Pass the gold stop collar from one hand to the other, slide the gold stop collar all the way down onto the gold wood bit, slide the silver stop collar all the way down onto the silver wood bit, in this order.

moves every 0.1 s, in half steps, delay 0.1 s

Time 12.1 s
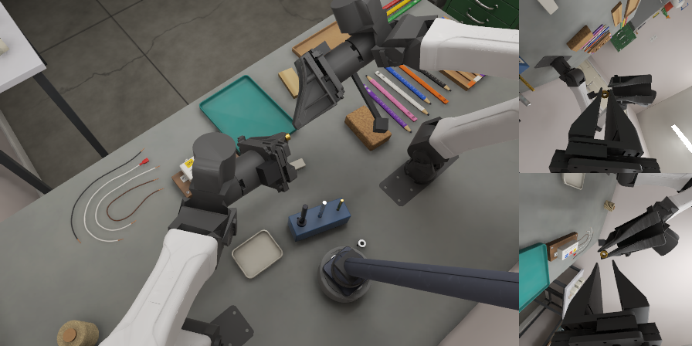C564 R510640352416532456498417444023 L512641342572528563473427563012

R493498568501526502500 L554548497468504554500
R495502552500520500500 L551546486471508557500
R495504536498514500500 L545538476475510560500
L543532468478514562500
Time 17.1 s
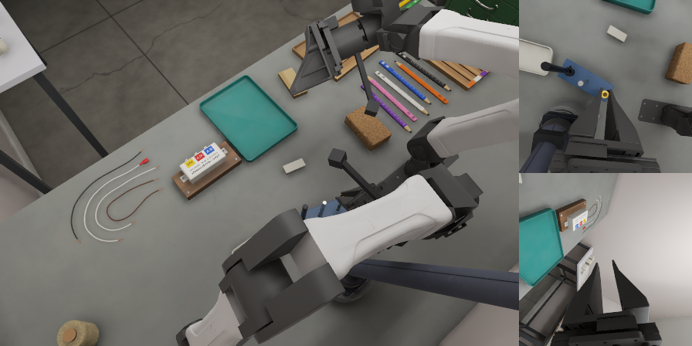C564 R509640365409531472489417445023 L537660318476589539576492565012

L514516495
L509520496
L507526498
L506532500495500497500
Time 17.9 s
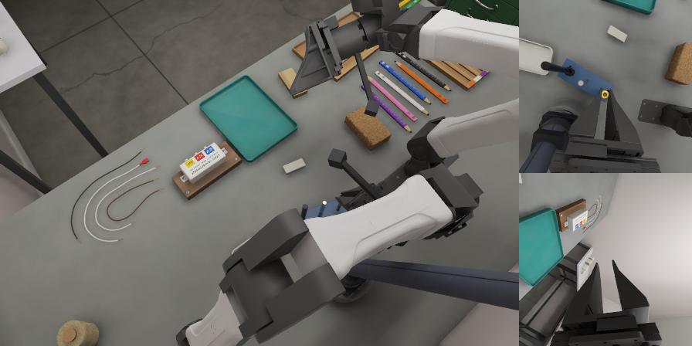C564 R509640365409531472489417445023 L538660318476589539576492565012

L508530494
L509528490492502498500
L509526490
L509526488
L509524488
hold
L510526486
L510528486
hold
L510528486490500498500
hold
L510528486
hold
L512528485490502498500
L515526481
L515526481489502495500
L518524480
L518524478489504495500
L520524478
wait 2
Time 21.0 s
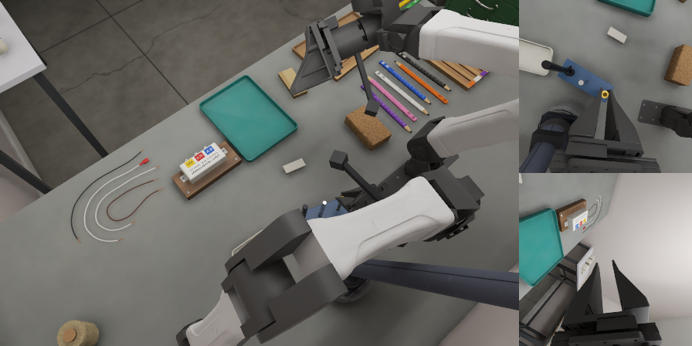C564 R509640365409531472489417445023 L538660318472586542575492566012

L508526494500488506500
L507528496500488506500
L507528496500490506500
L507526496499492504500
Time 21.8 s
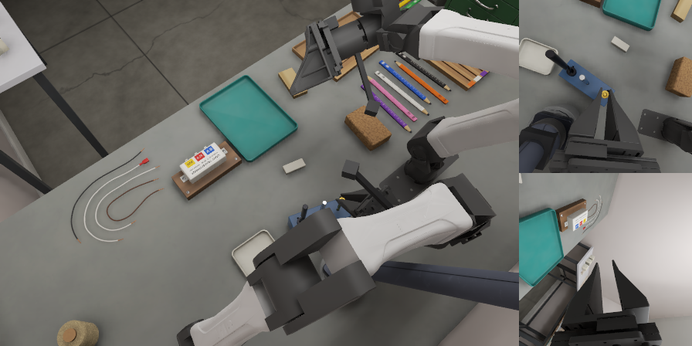C564 R509640365409531472489417445023 L538661318462581544570494571012

L504530499495492497507
L502540500493486496500
L502544499493484496500
L502538499497484495500
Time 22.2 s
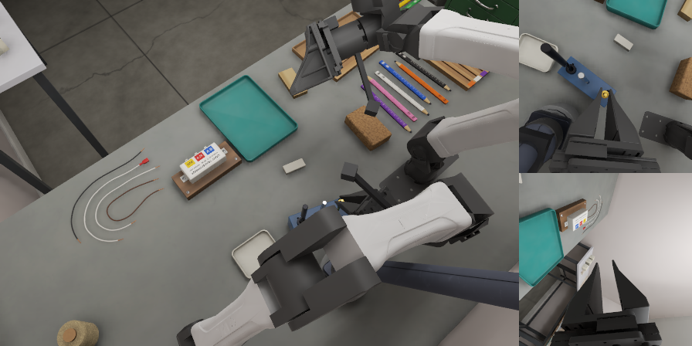C564 R509640365409531472489417445023 L537666318459582540565496576012

L502534499499486496500
L504534499499486496500
L504532499499486498500
L502530499499486498500
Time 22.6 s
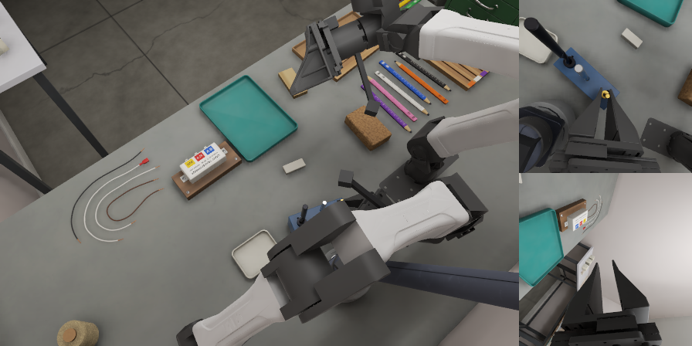C564 R509640365409531472489417445023 L537671318457583536558495581012

L504528499499488498500
L504528499
hold
L504528501497496497500
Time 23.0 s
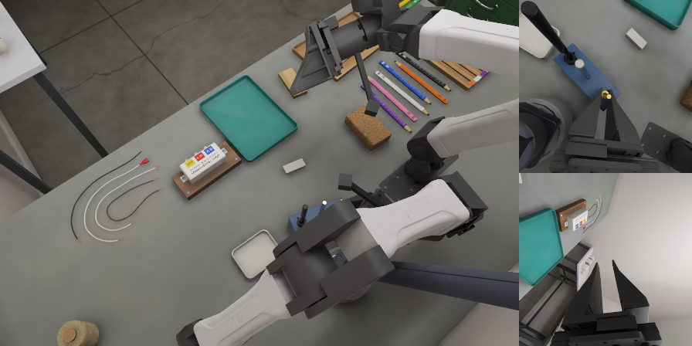C564 R509640365409531472489417445023 L537672318456583535555494583012

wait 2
L502516500498498500500
R501500502500500500503 L502506500500500500510
L502506500
hold
L500506502
R500500502 L500504502
L502490500499506496500
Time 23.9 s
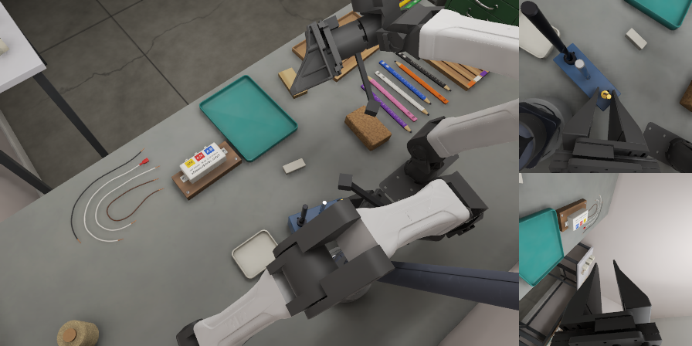C564 R509640365409532472488417445026 L537672318456582535555494583022

L502472500496514491500
L497452503493520486500
L497436505489528485500
L491428512487532484500
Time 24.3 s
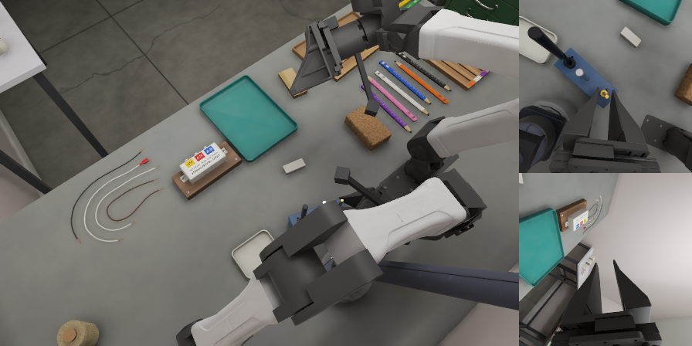C564 R509640365409532472488417445026 L537665318466586537564493576022

L485426519487532486500
L476438521491518487500
L467452523497498487500
L442462526501474482500
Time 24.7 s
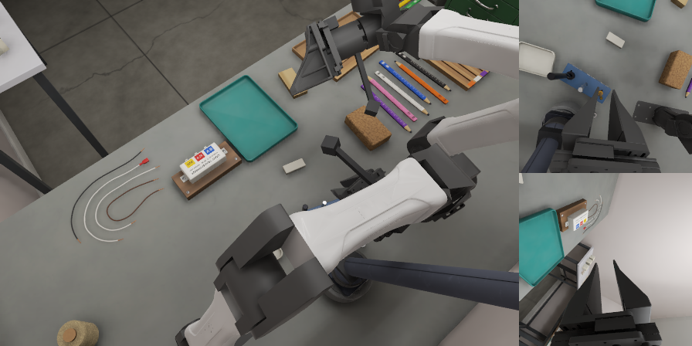C564 R509640365409532472488417445026 L533653322478591536572490568022

L414464530504454474500
L393468524506438468500
R499498498502500500500 L381474515507430465500
R492492483509492498500 L379484506506424460500
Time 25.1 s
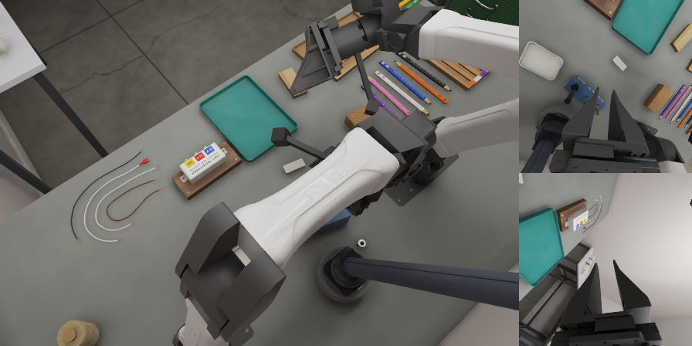C564 R509640365410532472488417445026 L515647328483593532541477588022

R487488464520484495500 L377490498506418458500
R480488431535468490500 L382496486509412457500
R482496409548456490500 L387502475509410457500
R491504397556446490500 L393506467511408455500
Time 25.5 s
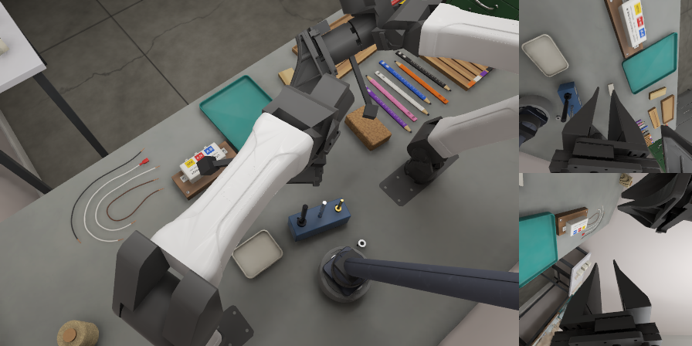C564 R506639354417542463497430428026 L493646326492595531480468593022

R504512394562440491500 L396510463512406453500
R519514400563438495500 L411514459513410456500
R529514408562436499500 L424518458513414458500
R540514415562432501500 L440518462511424464500
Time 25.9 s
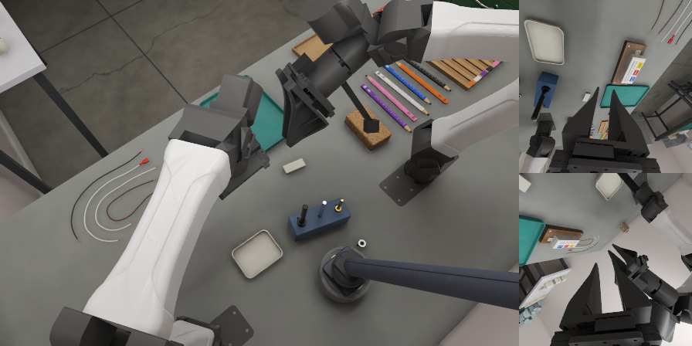C564 R510641334437562454529464412026 L475649319499593536424476560022

R548514426561430503500 L455514468510438469500
R554516435561428505500 L467510477508454475500
R553518445561426505500 L478506482507466481500
R553520454560424507500 L488504491505480489500
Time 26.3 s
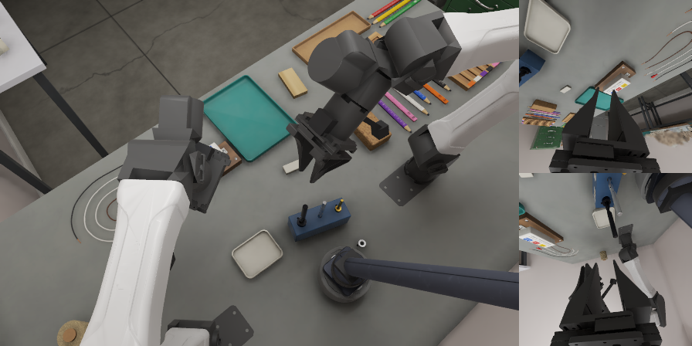C564 R520643322455578456570500428026 L467651314501591541406488530022

R552518459558422508500
R553514464557418510500
R550512467557416512500
R546512473556414514500
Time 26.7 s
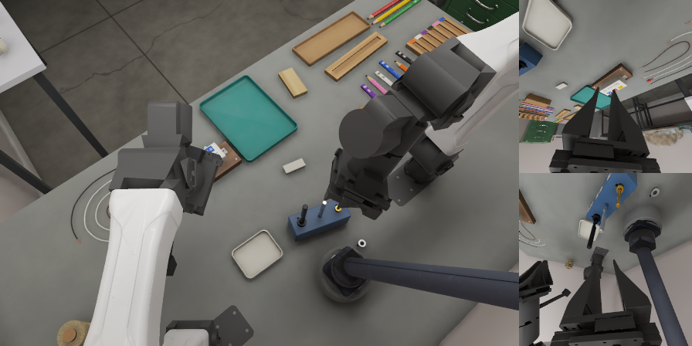C564 R530645315468589467594526479026 L467651314501591542404489527022

R542514474554414514500
R538518473554414514500
R536522472556412516500
R536530472556412516500
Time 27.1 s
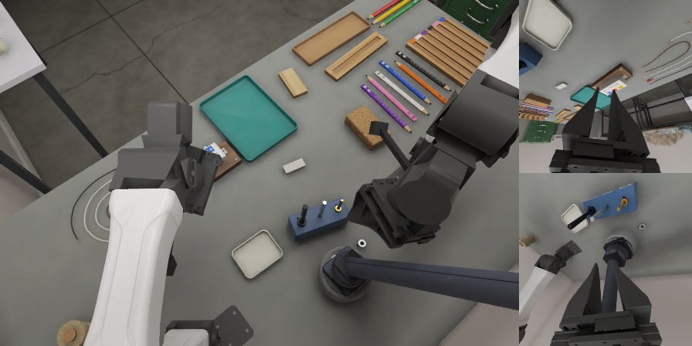C564 R537647310470593481584535542026 L467651314501591542404489527022

R536538472556412516500
R534552472558412517500
R534564473558414517500
R534582480554422514500
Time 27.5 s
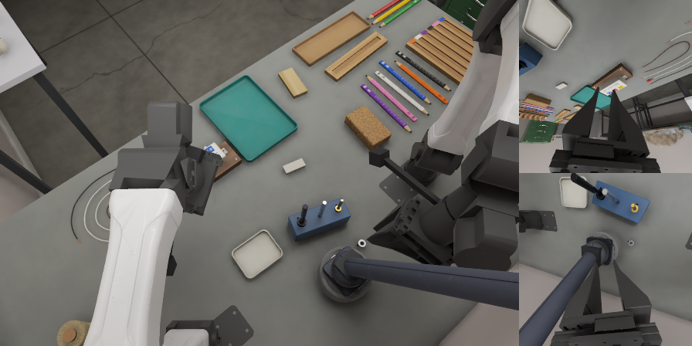C564 R543655304464593496541520589026 L467651314501591542404489527022

R531594491547436512500
R526594504537458507500
R519584515528476503500
R513564520519490499500
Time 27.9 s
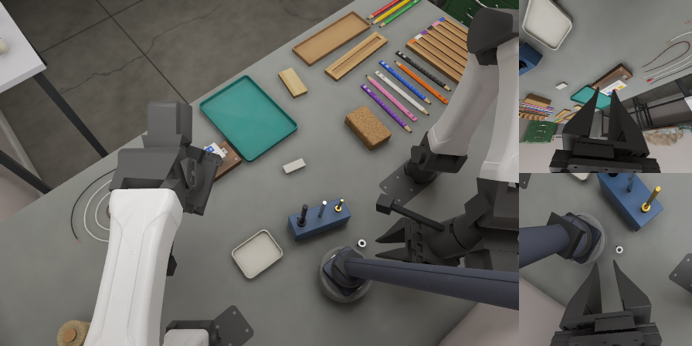C564 R547671304458590507511497599026 L467651314501591542404489527022

R510546519
R505528512
R502514507502498499500
hold
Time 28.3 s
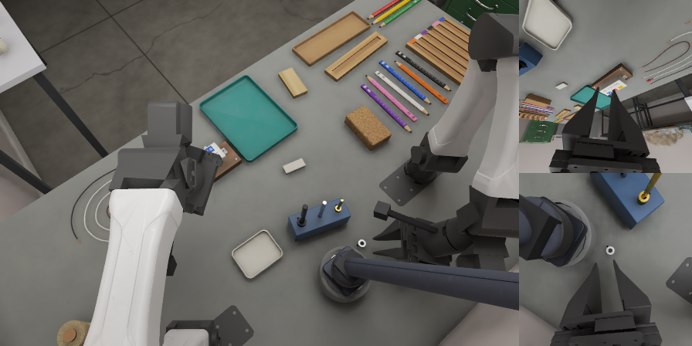C564 R548677307458590510510493599026 L467651314501591542404489527022

hold
hold
R490508508502498500500
R478512515502496500500
R475514518500494502500
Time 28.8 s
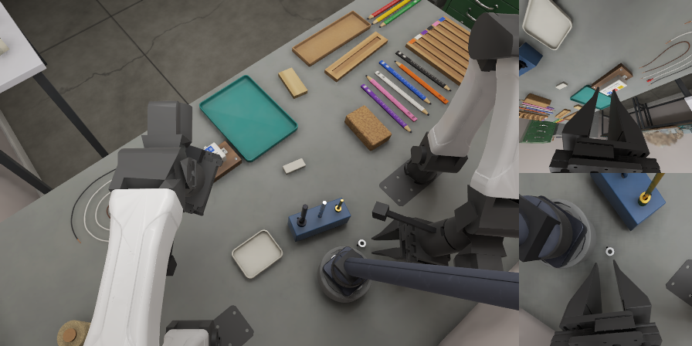C564 R546678308458590510508492599026 L467651314501591542404489527022

R478516515500496502500
R485518511
R487518509502500500500
R492512508
